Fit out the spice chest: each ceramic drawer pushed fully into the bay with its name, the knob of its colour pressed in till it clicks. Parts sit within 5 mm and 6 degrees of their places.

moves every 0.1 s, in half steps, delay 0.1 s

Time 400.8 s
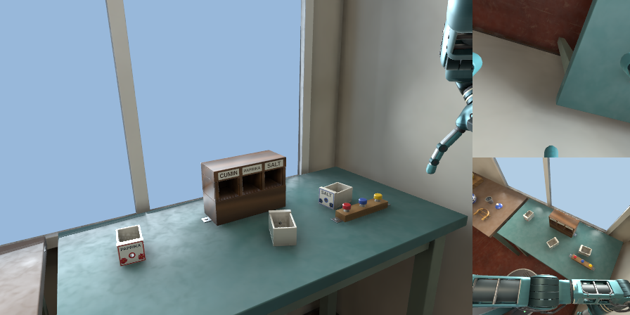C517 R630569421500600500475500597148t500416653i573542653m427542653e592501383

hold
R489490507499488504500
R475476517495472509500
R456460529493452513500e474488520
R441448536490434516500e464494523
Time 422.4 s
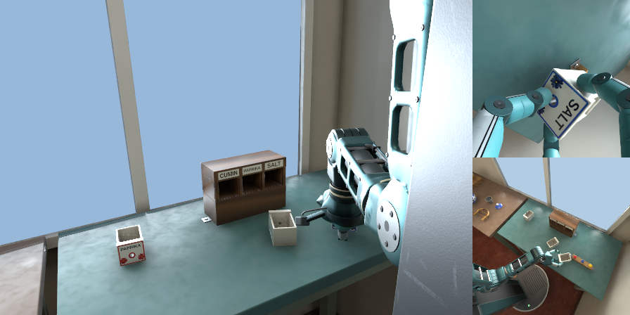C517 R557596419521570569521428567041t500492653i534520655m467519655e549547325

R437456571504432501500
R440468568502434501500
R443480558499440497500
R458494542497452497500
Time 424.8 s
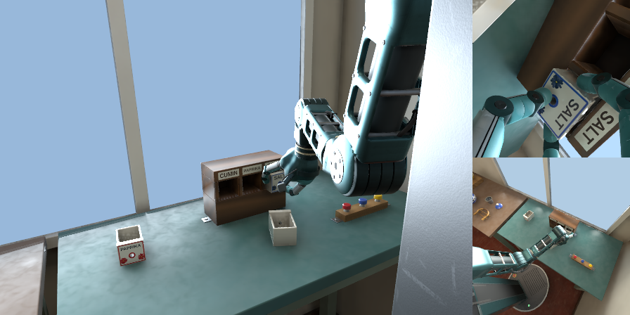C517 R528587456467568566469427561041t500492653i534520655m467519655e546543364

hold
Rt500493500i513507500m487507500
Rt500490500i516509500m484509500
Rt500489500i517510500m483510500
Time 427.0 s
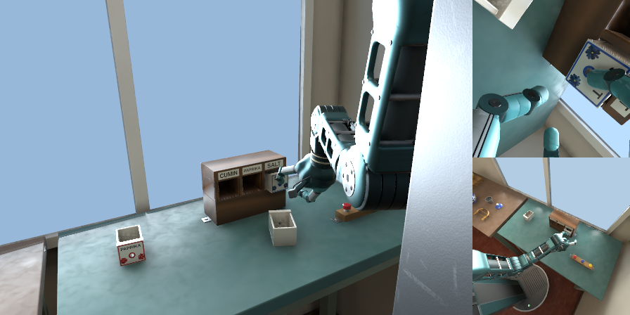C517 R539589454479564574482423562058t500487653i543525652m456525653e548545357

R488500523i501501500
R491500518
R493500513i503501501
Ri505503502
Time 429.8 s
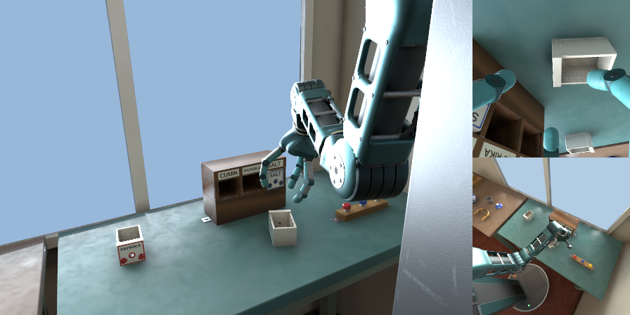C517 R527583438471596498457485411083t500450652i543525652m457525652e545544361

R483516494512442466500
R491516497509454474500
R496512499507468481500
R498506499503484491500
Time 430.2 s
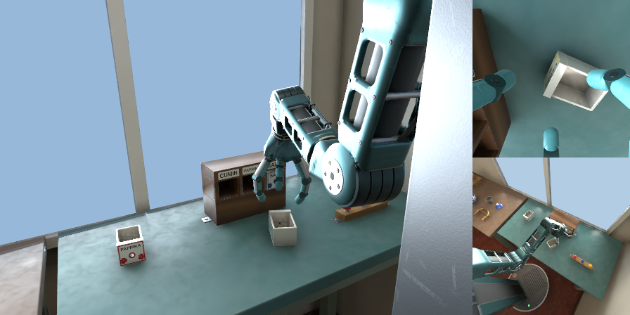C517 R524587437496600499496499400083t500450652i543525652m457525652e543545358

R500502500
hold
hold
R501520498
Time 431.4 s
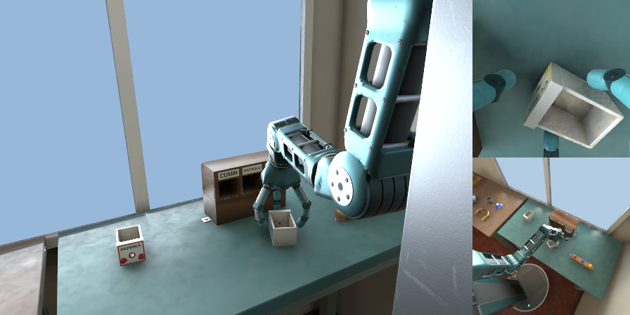C517 R524601434500600500503500400083t500450652i543525652m457525652e544546353

Rt500511500i490494500m509495500
Rt500516502i487493501m512493501
Rt500516502i487493501m512493501
Rt500517501i488493500m512493501
Rt500516498i486492498m512493499
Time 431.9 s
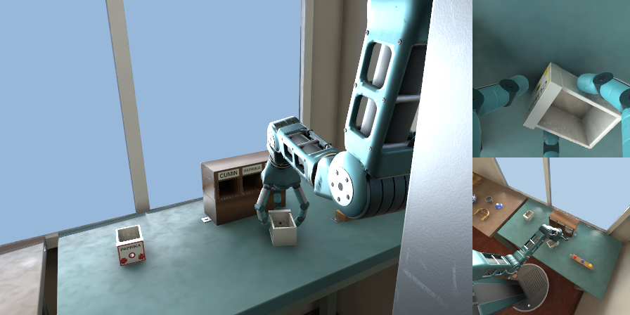C517 R524601434500600500503500400059t500466654i534520654m466520653e544546353

Rt500512498m514492498
hold
Rt500507498
Rt500510498
Rt500513497i486492497
hold
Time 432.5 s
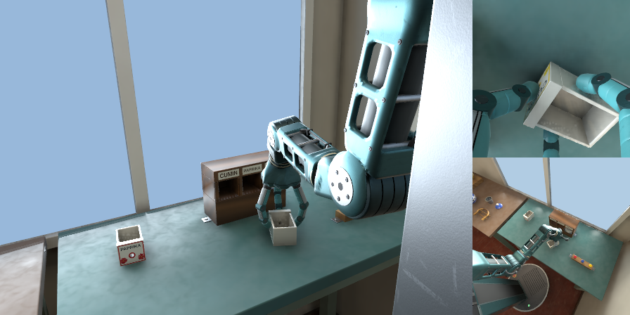C517 R524601434500600500503500400050t500477653i533519655m467519655e544546353

hold
R500490500500504500500t500502498
R498476499500510500500t500502497
R496470501498526499500t500502496
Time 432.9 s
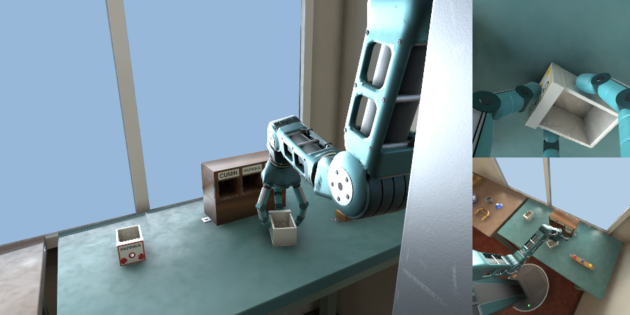C517 R524601434500600500502500400048t500480654i533519655m466519655e544546353

R492470499498546499500t500504495
R485474495498566499500t500505496
R479476493498580499500t500507498
R475490491498586499500
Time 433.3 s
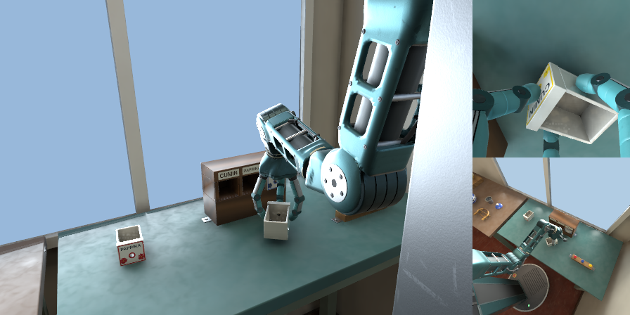C517 R522595433500600499471499404048t500479650i533519655m467519655e541545356

R475504491500586500500
R479514493501578498500
R487520495501564498500t500501502
R492520497501540498500t500502503
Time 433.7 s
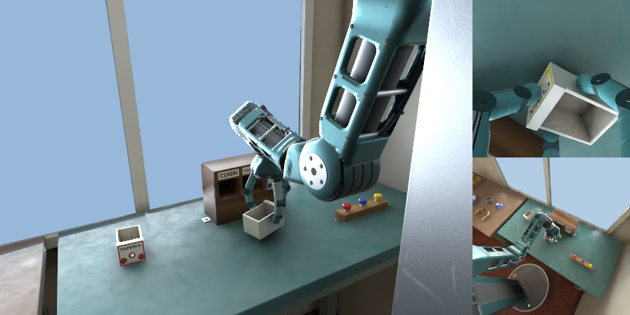C517 R518595431500600499421499438048t500480651i533519655m467519655e535543363

R498520499500518500500t500503503
R500520500t500505501
R501520498t500506498
R501512498t500507494
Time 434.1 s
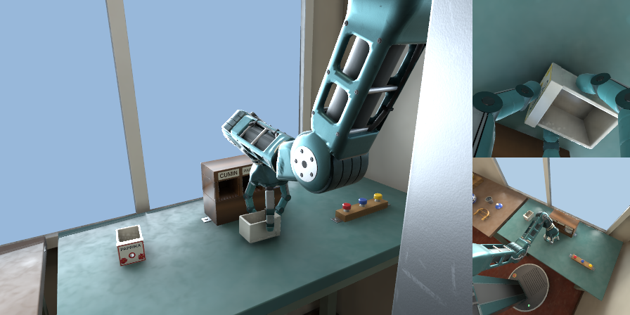C517 R517600431500600499411500454049t500479656i533519655m467519655e533541365

R500504500500500500500
R500502500
Rt500502499
R500502500i490494498m510494498
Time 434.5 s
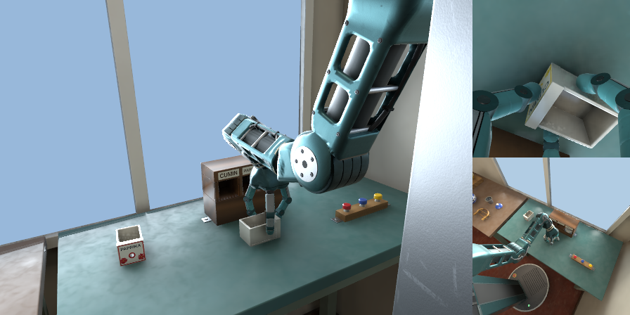C517 R517601431500600499411500454048t500479653i533519655m467519655e533541365

R500500500t500501500i496498500m503498500
Rt500500499i501500500m499500500
R500498500t500499500i501501500m499501500
R500496500t500498500i502501500m498501500
R500480500t500497500i502501499
R500464500t500493500i503502499m496502499
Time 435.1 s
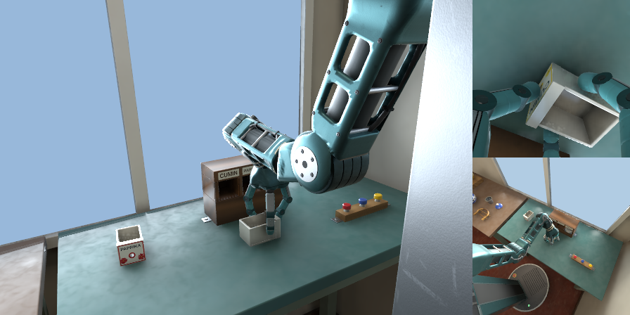C517 R517601431500600499411500454053t500478653i535520655m465520655e533541365

R500456500t500485500i505503498m494503498
R502456501499500504500t500481500i508505498m492505498
R509466505490500516500t500480499i511506498m489506498
R518478510484500528500t500486499i507504499m493504499
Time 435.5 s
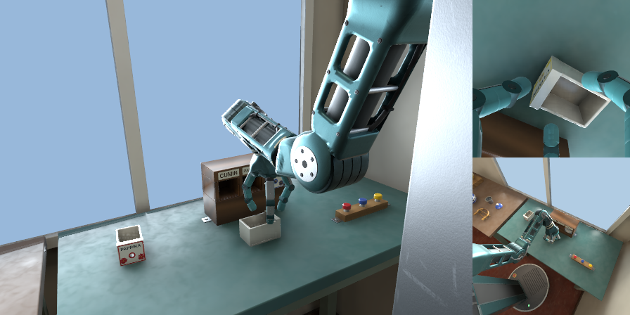C517 R517592431499600499411499454069t500464653i540523654m460523654e533541365

R530486517477500541500i503502499m497502499
R537492522474500550500i499499500m501499500
R534504518472500554500i497498500m503498500
R521514512475500553500m503498500
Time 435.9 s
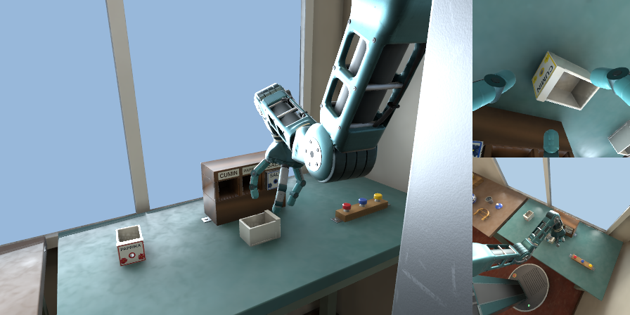C517 R522589433472595484416468457088t500450652i546527652m453527653e539540372

R511518504481502542500
R504516501487502530500
hold
R498502499499500504500
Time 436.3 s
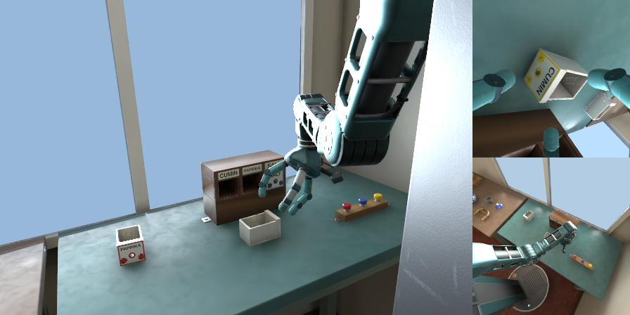C517 R524592435444578471431437464084t500450652i544525653m456525653e547537379

hold
hold
Rt500511501
Rt500514503
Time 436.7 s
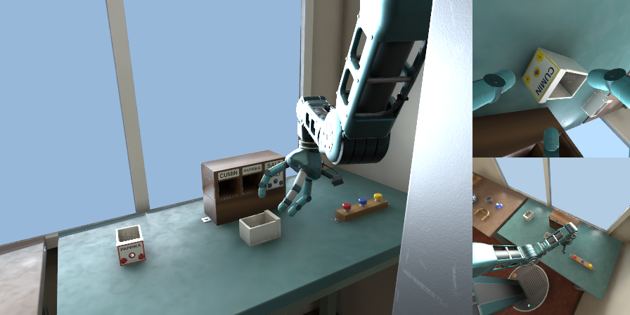C517 R524592435443577471432436465084t500450652i544525653m456525653e547536379

Rt500512504
Rt500514502
Rt500517500
Rt500520498
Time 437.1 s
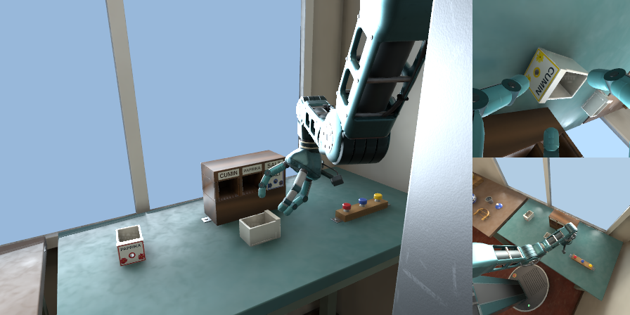C517 R524592435443577471432436465072t500467656i544525653m456525653e547536379

Rt500517497
hold
hold
hold
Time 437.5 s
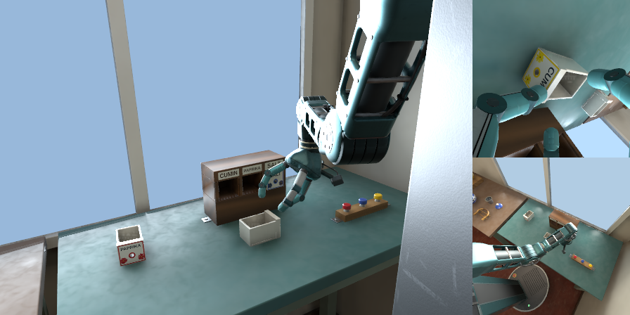C517 R524592435443577471432436465060t500487653i544525653m456525653e547536379

R499520497
R497540497
R493550495
R491548495
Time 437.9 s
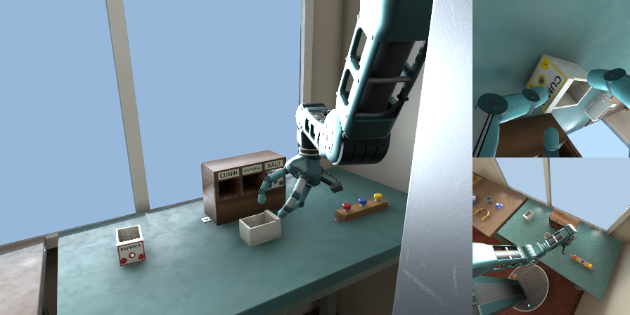C517 R523597434443577471432436465059t500487653i544525653m456525653e547537379

R489542494
R487534493
R491520495
hold
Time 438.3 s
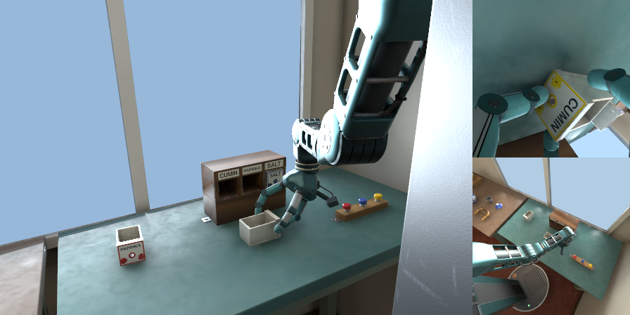C517 R521605433443577471432436465059t500487653i544525653m456525653e546536379

hold
hold
Rt500504500i487492500m513492500
hold
Ri487492500m513492500
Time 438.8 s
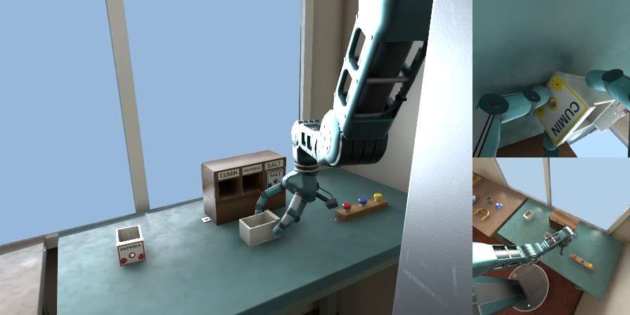C517 R521606433443577471432436465050t500489653i539522653m461522653e546537379

Rt500504499i488493499m513493499
Rt500505499i487493499m513493499
Rt500506498i487492498m513492498
hold
Rt500505497
Rt500504497
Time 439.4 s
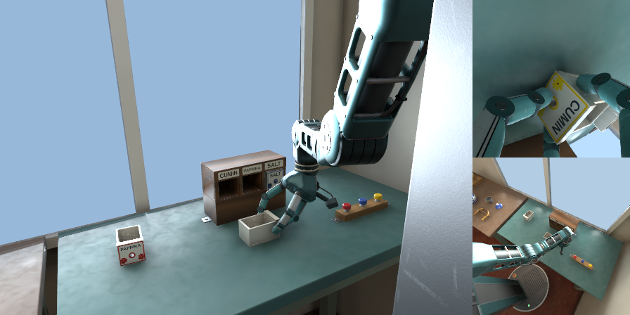C517 R521606433443577471432436465039t500493652i533519655m466519655e546537379

Rt500503496
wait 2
R500488500500502500500t500497503
R500478500500508500500t500495506
R497474497500524500500t500497505
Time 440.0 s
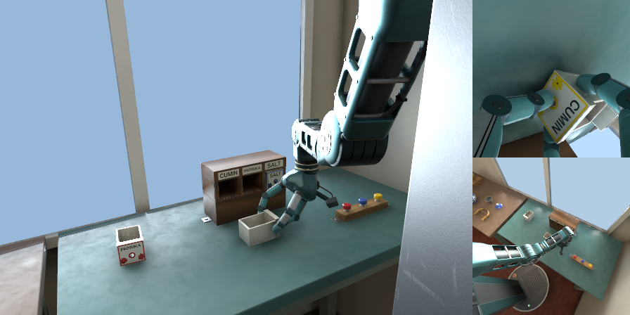C517 R521604433443577472431436466039t500493651i533519655m467519655e546537378

R494474492500540500500t500496504
R488472481500556500500t500499501
R482472472499566502500t500501498
R476472466497570501500
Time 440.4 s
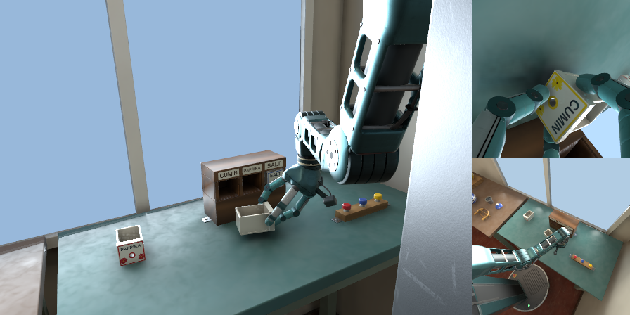C517 R519599431437577492424436489042t500489656i533519655m467519655e546541370

R472472465498572499500
R470472466500572500500
R471474468499572502500
R471474473499570502500
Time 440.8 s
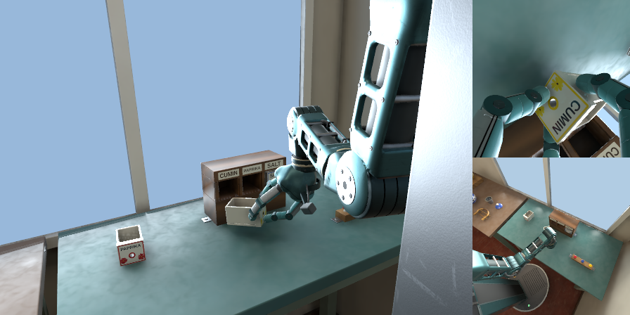C517 R513593424442577525428437530042t500489654i533519655m467519655e546546353

R471476481499568502500
R470480496501564503500
R470484506501558503500
R477490511500546500500
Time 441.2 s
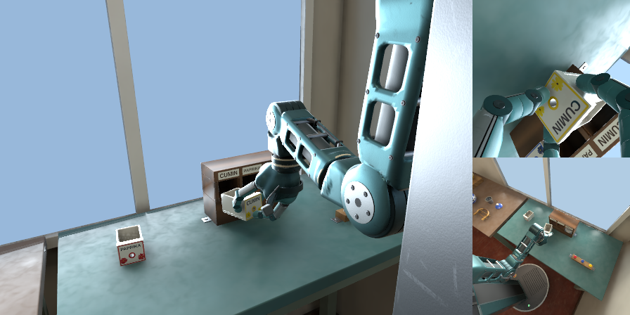C517 R507588422460577549451436559042t500489654i533519655m467519655e546547344

R487494512500532500500
R495498507499516502500
hold
hold
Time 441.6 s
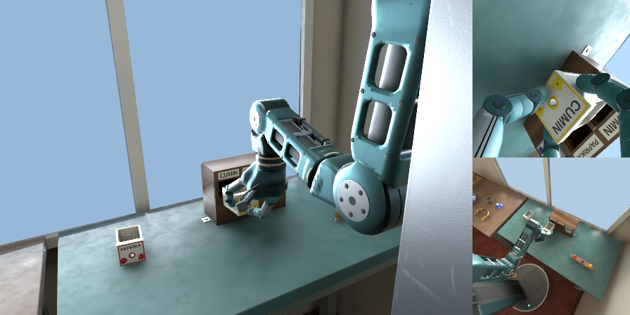C517 R505588424470577556464437568042t500489654i533519655m467519655e544547346

R497498509507500505500
R491500520513502507500
R487500525511502504500
R486500527506500502500
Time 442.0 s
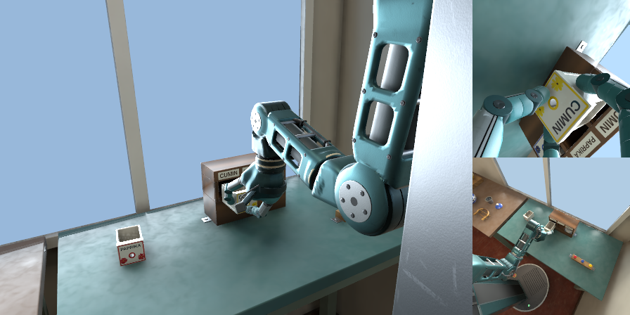C517 R503587427469573560466432565042t500489654i533519655m467519655e544547345

R486498529
R485500531
R482500534
R482500534
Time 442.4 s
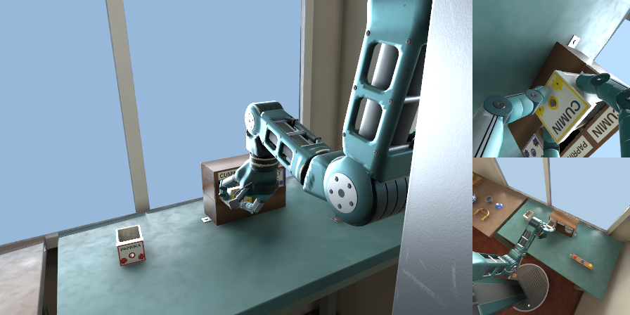C517 R500588433468573561466431564042t500489654i533519655m467519655e542546350

R482500532
R486500529
R491500518
hold
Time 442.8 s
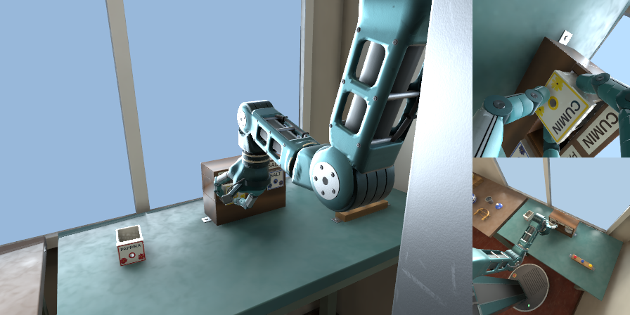C517 R497588440468572561466431564042t500489654i533519655m467519655e539545357

hold
hold
hold
Rt500495500i509505500m491505500
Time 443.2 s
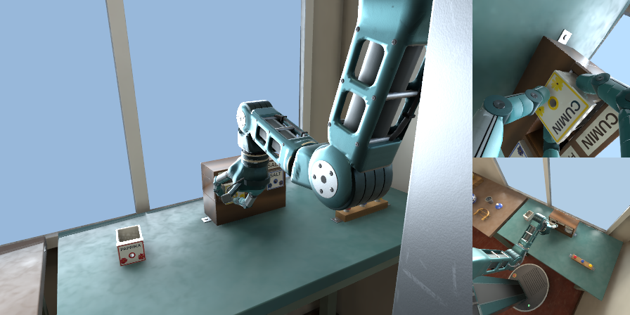C517 R497588440468572561466431564042t500489654i533519655m467519655e538544358

Rt500491500i515509500m485509500
Rt500489499i516509500m484509500
Rt500497500i511507499m489507499
Rt500504499i501501498m499500498
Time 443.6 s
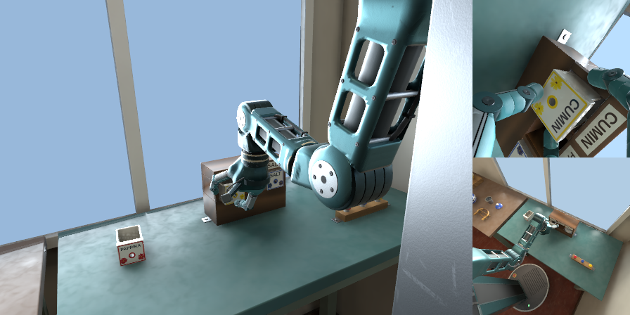C517 R497588440468572561466431564068t500480653i546527655m453527655e538544358

Rt500507499i496498498m504498498
Rt500506499m505497499
Rm503498499
hold
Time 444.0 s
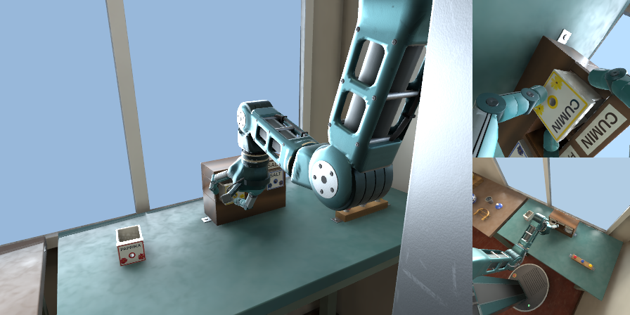C517 R497588440468572561466431564060t500487653i544526653m456525653e538544358

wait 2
R509500482
R521500465500504500500
R537502462500512500500
R549504470502520501500
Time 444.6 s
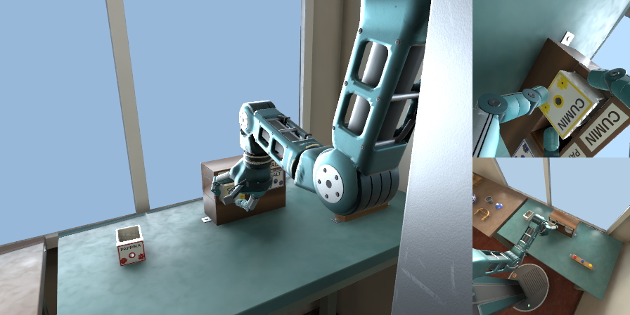C517 R499588436469572562467431564059t500487653i544525653m457525652e540545354

R550504490504524501500
R541504510504522501500
R519504526502516501500
R498502531500510500500
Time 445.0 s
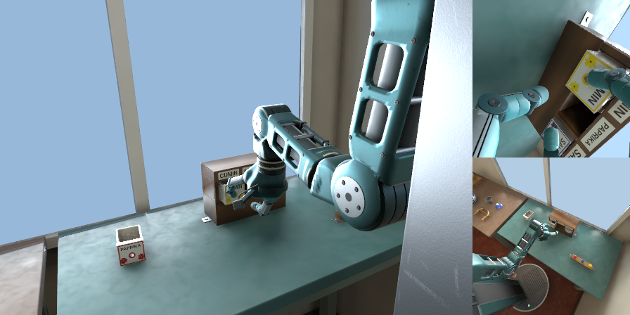C517 R509588434478571567478429567059t500487653i544525653m457525652e544547348

R486500533
R483500530
R484498526
R489498519
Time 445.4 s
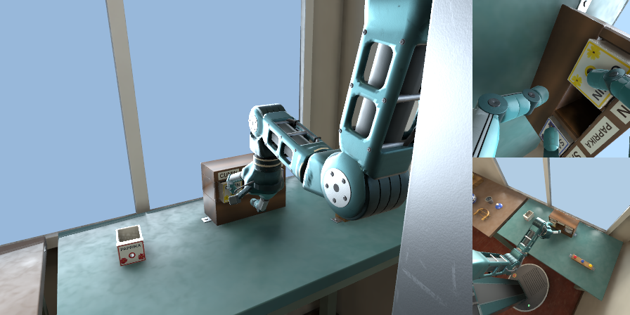C517 R507589440481571568481429568058t500487653i543525653m457525652e541546354

R494500511i501500499
Ri503502500
Ri506503500
Ri508505501
